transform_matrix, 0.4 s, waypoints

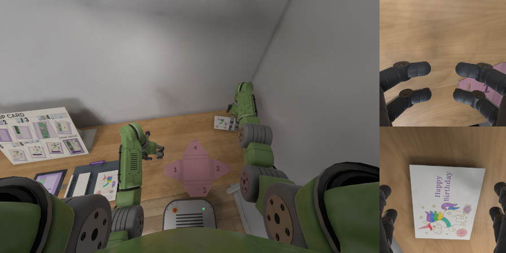R 633 -315 57, 0 0 -100, -99 10 0, 126, tips 18 -74 147, 18 74 147, -18 74 147, -18 -74 147. L 391 180 54, 0 -17 -99, 0 -99 17, 27, tips 18 22 131, 18 -21 130, -18 -21 130, -18 21 130. Base. Head -2 55. Camera 106 -4 745, 57 -2 -82, -4 -100 0
right matrix: -0.104 -0.995 -0.002 0.633 -0.995 0.104 0.001 -0.315 -0.001 0.003 -1.000 0.057; gripper: 0.126; thumb: 0.018 -0.074 0.147; index: 0.018 0.074 0.147; middle: -0.018 0.074 0.147; ring: -0.018 -0.074 0.147
left matrix: 1.000 0.001 0.001 0.391 0.001 -0.986 -0.170 0.180 0.001 0.170 -0.986 0.054; gripper: 0.027; thumb: 0.018 0.022 0.131; index: 0.018 -0.021 0.130; middle: -0.018 -0.021 0.130; ring: -0.018 0.021 0.130
base: 0.000 0.000 0.000
head: -0.043 0.959

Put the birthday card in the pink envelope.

right matrix: -0.152 -0.988 -0.004 0.628 -0.988 0.152 0.002 -0.323 -0.001 0.004 -1.000 0.043
left matrix: 1.000 0.000 0.002 0.391 0.001 -0.985 -0.170 0.180 0.002 0.170 -0.985 0.054; thumb: 0.018 0.022 0.130; index: 0.018 -0.022 0.130; middle: -0.018 -0.022 0.130; ring: -0.018 0.022 0.130
head: -0.043 0.957
